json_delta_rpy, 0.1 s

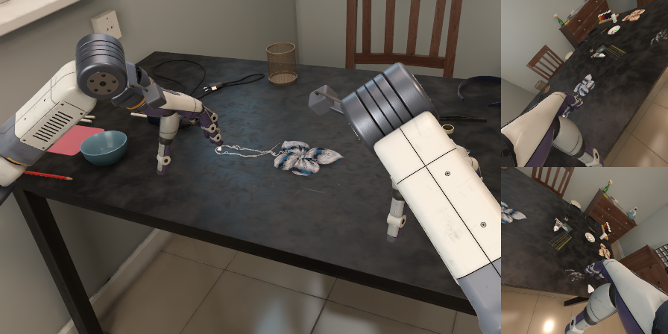R 622 -54 934, 0 0 -100, 100 0 0, 96, tips 15 -12 123, 21 106 124, 4 106 125, -13 107 122, -28 104 102. L 529 332 915, 0 0 -100, -100 0 0, 96, tips 15 12 123, 21 -106 124, 4 -106 125, -13 -107 122, -28 -104 102. Base. Camera 148 -318 1371, 51 65 -56, 74 -67 -11

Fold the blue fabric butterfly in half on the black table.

{"right": {"position": {"x": -0.2, "y": -0.1, "z": -1.7}}, "left": {"position": {"x": -0.2, "y": 0.0, "z": -1.3}}}
